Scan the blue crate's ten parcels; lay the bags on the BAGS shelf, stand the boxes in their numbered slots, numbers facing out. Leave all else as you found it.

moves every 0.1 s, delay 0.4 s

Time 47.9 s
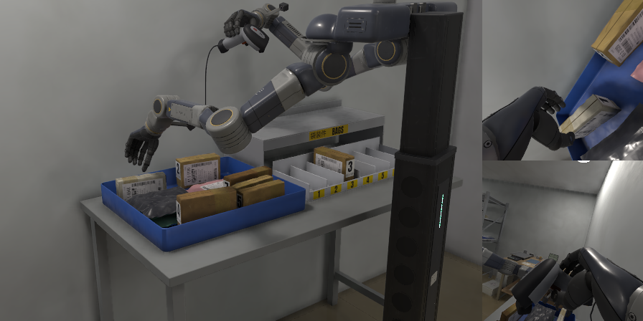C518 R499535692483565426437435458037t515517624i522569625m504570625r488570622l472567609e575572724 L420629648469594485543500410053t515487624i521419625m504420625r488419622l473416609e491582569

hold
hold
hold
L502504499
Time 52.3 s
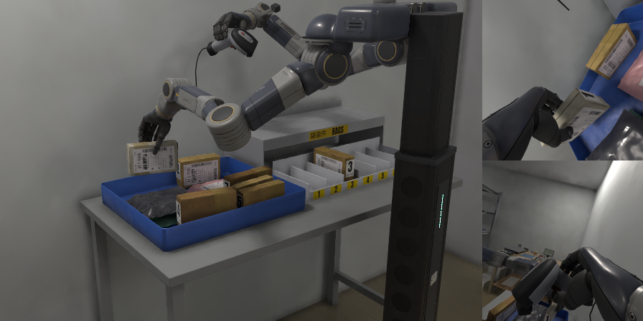C518 R488538687478570432434438458037t514517624i521569625m504570625r487570622l472567609e571570722 L432615651467594491529501404031t516477624i521431625m504432625r487432621l473435609e491578563

R479504488505505500500 L556477512500521499500
R479503488505505500500e491490493 L556477512500521499500
R480503489505505501500e492490494 L557477513500521500500
R480504489505505501500e491491492 L557477512500521500500
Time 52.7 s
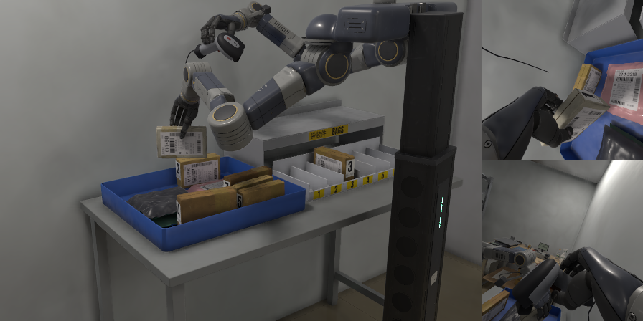C518 R478540682473574438432441458037t515517624i521569625m504570625r487569622l472567609e567567719 L456604656465594501498500400031t515477624i521431625m504432625r487432621l473435609e492577559

R479504489504505500500e489490490 L557478512500521499500
R479504488504504500500 L556479512500521499500
R480504488505504501500 L556479512500521500500
R482503489504505501500 L555479512500521500500t498484496m500505499e487485532
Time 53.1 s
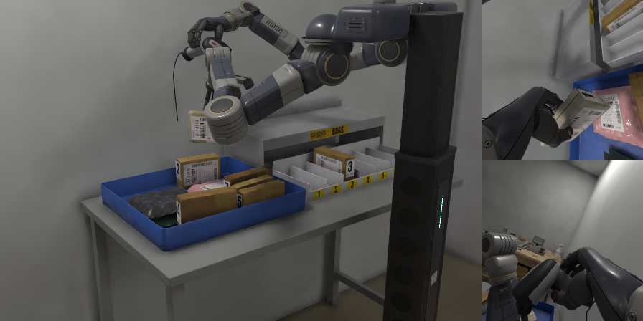C518 R469542678470578445429444458037t515517624i521569625m504570625r487569622l472567609e563563716 L477596661467594510471500404031t515477624i521431625m504432625r487432621l473435609e489573561

R486502491503504500500 L556479512500521499500e488484536
R489502493503503500500 L554480512500520499500e490485539
R493501496502502501500 L543484510500516500500e493488533
R496500497501501501500 L530489506500511500500
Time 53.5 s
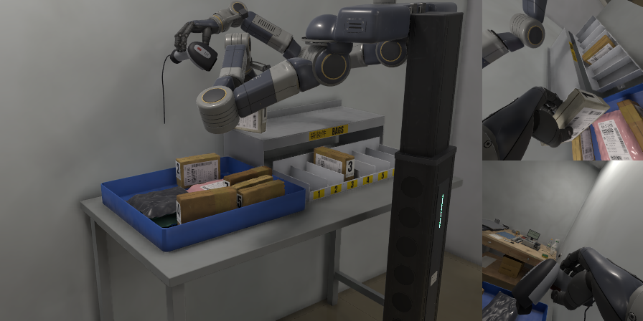C518 R457545673466582454426446459037t515517624i521569625m504570625r487569622l472567609e558559711 L504585667473594521439500421031t515477624i521431625m504432625r487432621l473435609e484568570

R499499498501501500500 L516494503500506500500
hold
hold
hold
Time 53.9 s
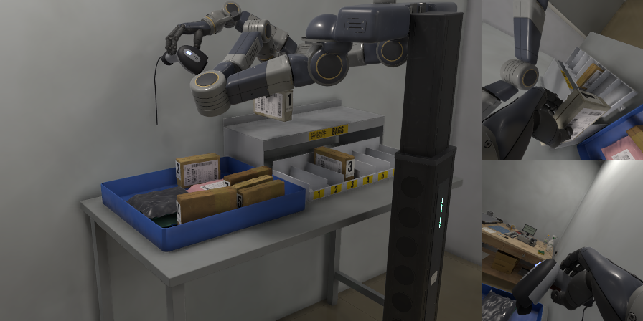C518 R451546670464584459424448461037t515517624i521569625m504570625r487569622l472567609e555556707 L526577672480594528418500442031t515477624i521431625m504431625r487432622l473435609e480561586

L501499500
hold
R503499501
L501499501
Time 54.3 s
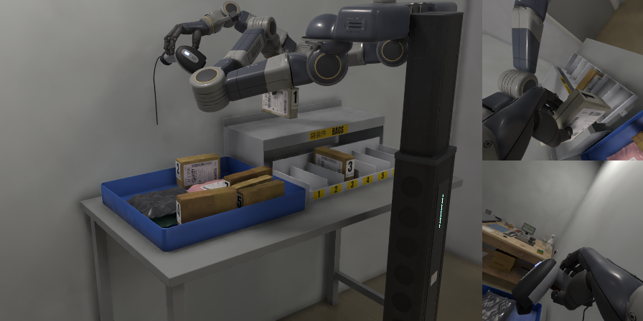C518 R450546669464584460424448461037t515517624i521569625m504570625r487569622l472567609e555555707 L530576673481594529415500447031t514477624i521431625m504431625r487432622l473435609e479560589

R503498500
L502499500
hold
hold
